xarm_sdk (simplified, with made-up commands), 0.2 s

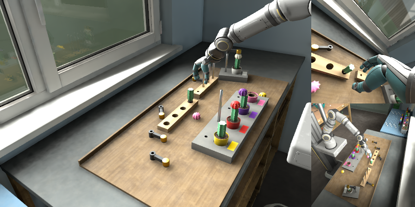R 560 2 151, -1 -1 -100, 91 -41 -1, 42, tips 13 12 105, 20 66 105, 5 67 106. Base. Camera 149 877 615, 51 -69 -52, -82 -57 -5
arm.set_servo_cartesian([560.3, 1.5, 151.3, -179.5, 0.6, 65.6])
arm.set_gripper_position(442)
arm.move_thumb(12.7, 12.0, 104.7)
arm.move_index(20.2, 66.5, 105.3)
arm.move_middle(5.4, 66.6, 105.6)
base.move(0.0, 0.0, 0.0)

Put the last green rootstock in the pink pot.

arm.set_servo_cartesian([601.3, 3.8, 128.9, -179.9, -0.4, 73.6])
arm.set_gripper_position(440)
arm.move_thumb(12.8, 11.9, 104.7)
arm.move_index(20.1, 66.1, 105.4)
arm.move_middle(5.4, 66.7, 105.5)
base.move(0.0, -0.2, 0.0)
